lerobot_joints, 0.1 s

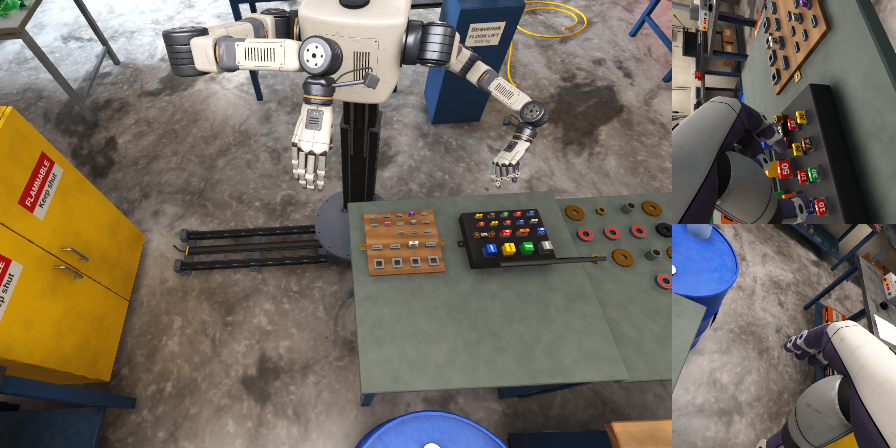R joints 113 18 -85 100 -103 93 -98, 521 19 1380, 0 0 -100, 100 0 0, 96, tips 15 -12 123, 21 106 124, 4 106 125, -13 107 122, -28 104 102. L joints -50 17 62 112 94 -70 -117, 197 542 1017, 47 33 -82, -58 82 0, 29, tips 15 -17 124, 15 -77 125, 6 -44 75, -10 -40 66, -22 -39 59. Torso joints 892. Base. Camera 1023 181 2019, -48 -14 -86, -21 98 -4
{"right_j1.pos": 113.1, "right_j2.pos": 17.8, "right_j3.pos": -84.5, "right_j4.pos": 100.3, "right_j5.pos": -102.8, "right_j6.pos": 93.5, "right_j7.pos": -98.4, "right_grip.pos": 100, "right_thumb_x.pos": 15.0, "right_thumb_y.pos": -12.0, "right_thumb_z.pos": 123.1, "right_index_x.pos": 21.1, "right_index_y.pos": 105.6, "right_index_z.pos": 124.2, "right_middle_x.pos": 4.0, "right_middle_y.pos": 106.3, "right_middle_z.pos": 125.3, "right_ring_x.pos": -12.5, "right_ring_y.pos": 106.7, "right_ring_z.pos": 121.6, "right_little_x.pos": -28.1, "right_little_y.pos": 104.4, "right_little_z.pos": 102.2, "left_j1.pos": -50.5, "left_j2.pos": 17.1, "left_j3.pos": 62.4, "left_j4.pos": 112.2, "left_j5.pos": 94.5, "left_j6.pos": -69.8, "left_j7.pos": -116.5, "left_grip.pos": 30, "left_thumb_x.pos": 14.7, "left_thumb_y.pos": -16.5, "left_thumb_z.pos": 124.1, "left_index_x.pos": 14.9, "left_index_y.pos": -76.9, "left_index_z.pos": 125.3, "left_middle_x.pos": 6.3, "left_middle_y.pos": -43.8, "left_middle_z.pos": 74.6, "left_ring_x.pos": -9.8, "left_ring_y.pos": -39.8, "left_ring_z.pos": 65.7, "left_little_x.pos": -21.6, "left_little_y.pos": -39.2, "left_little_z.pos": 59.0, "t1.pos": 892.1, "forward.pos": 0.0, "left.pos": 0.0, "turn_left.pos": 0.0}

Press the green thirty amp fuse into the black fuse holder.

{"done": true}
